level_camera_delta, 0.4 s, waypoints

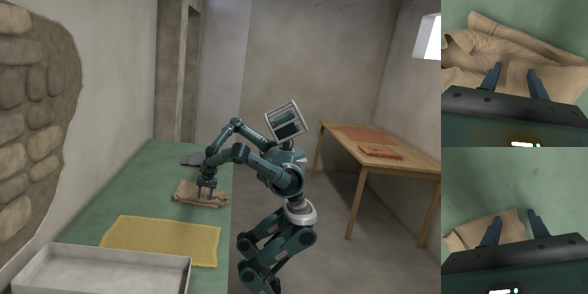R -3 852 1855, -5 100 -1, 100 5 -7, 51. L -7 837 1629, -7 100 0, -100 -7 6, 51. Base. Camera 866, 3 31 95, 100 -10 0

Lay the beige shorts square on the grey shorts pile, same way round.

R494502501501500501482 L494501501500500502484 B500500500
